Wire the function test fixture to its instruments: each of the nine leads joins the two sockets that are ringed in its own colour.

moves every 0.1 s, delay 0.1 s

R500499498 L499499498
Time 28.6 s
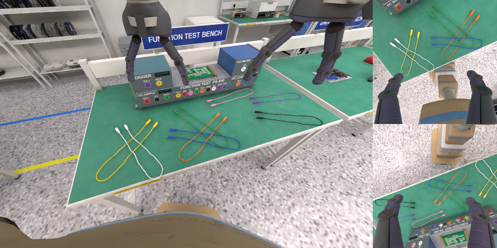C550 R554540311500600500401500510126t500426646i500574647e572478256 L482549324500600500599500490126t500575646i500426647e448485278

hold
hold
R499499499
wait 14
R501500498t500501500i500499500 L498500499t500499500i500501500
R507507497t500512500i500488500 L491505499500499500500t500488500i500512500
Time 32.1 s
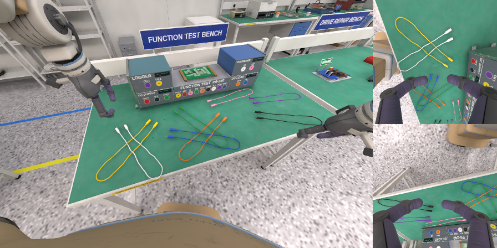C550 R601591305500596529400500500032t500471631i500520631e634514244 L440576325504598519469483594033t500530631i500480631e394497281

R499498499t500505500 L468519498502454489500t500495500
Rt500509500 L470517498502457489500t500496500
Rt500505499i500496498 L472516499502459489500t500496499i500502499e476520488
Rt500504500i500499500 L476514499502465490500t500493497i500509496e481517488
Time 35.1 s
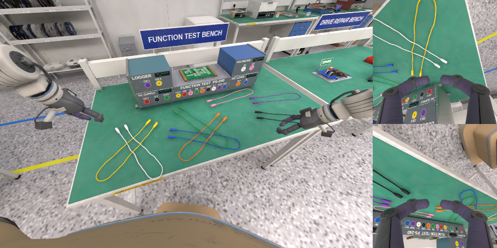C550 R603615335461586533432498426019t500482630i500517631e634533257 L417590324506596528402500520019t500518630i500483630e372515271

R499505508
R499501502501499500500
R499499499501500500500
hold
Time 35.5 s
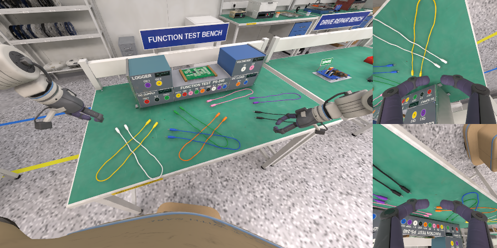C550 R603617338459585533437500423019t500482630i500517631e632536261 L417590324506596528402500520019t500518630i500483630e373515271

B501500501
R500498499 B505501508
B512502521
B521504535
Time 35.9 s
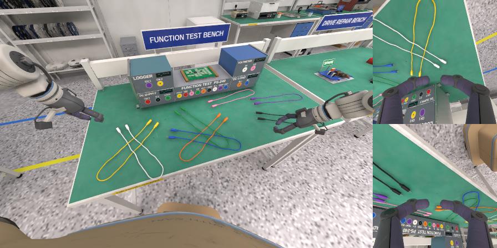C550 R603617339459585534436500423019t500482630i500517631e632536260 L417590325506596529402500520019t500518630i500483630e373515272

B529507549
B536509559
B540509566
B540509568
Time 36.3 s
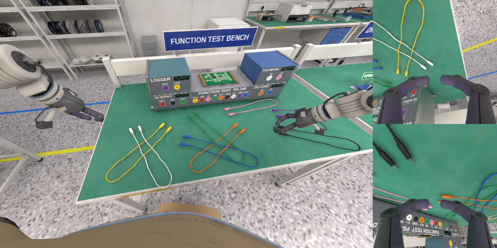C550 R603617339459585534436500423019t500482630i500517631e632536256 L417590325506596528402500520019t500518630i500483630e374515273

B538509565
B536509561
B530507550
B523505538
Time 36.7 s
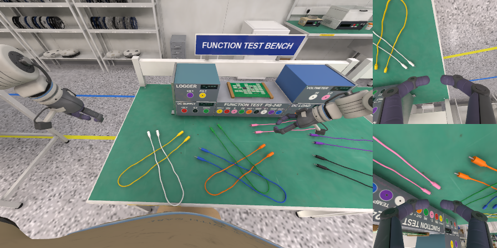C550 R603617338459585534436500423019t500482630i500517631e633536256 L417590324506596528402500520019t500518630i500483630e373515271

B514503523
hold
hold
hold
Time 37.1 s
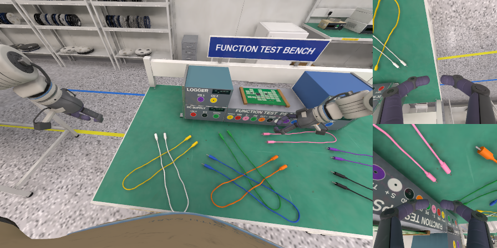C550 R603617337459585534436500423019t500482630i500517631e632535260 L417590324506596528402500520019t500518630i500483630e372516269

hold
hold
hold
hold
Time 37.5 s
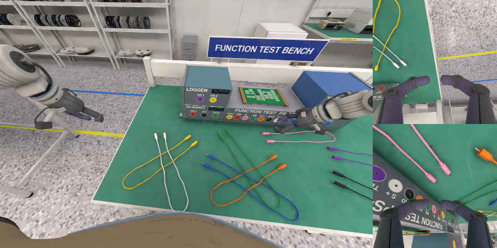C550 R603617338459585534436500423019t500482630i500517631e632536261 L417590324506596528402500520019t500518630i500483630e373515271

hold
R499514502500498500500t500498500i500502500
R499531506500497500500
R499540509500496500500t500499500
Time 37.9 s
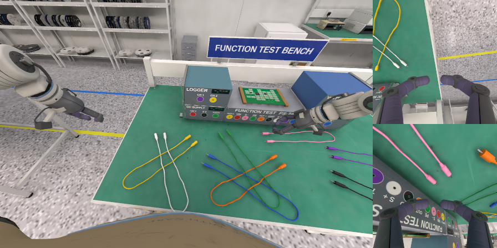C550 R603622339458585533438500422020t500481630i500518631e631537263 L417590324506596528402500520019t500518630i500483630e373515271

R499539508501496500500
R499532504
R499521501
R500510500
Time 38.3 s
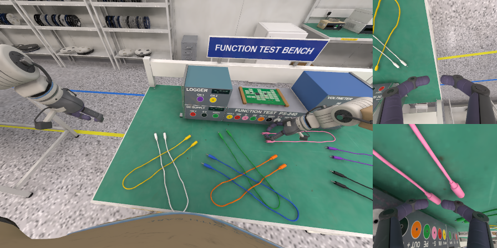C550 R602637342457585531441499419022t500480630i500519631e626547269 L417590324506596528402500520019t500518630i500483630e372515270

hold
hold
hold
R500500499t500499501
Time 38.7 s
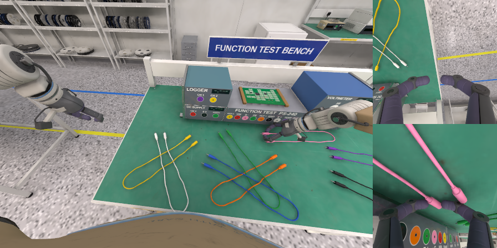C550 R603638343457585531441500419022t500481629i500519630e625549271 L417590324506596528402500520019t500518630i500483630e373515271

Rt500505501i500496501
hold
Ri500496501
Rt500503500i500495500
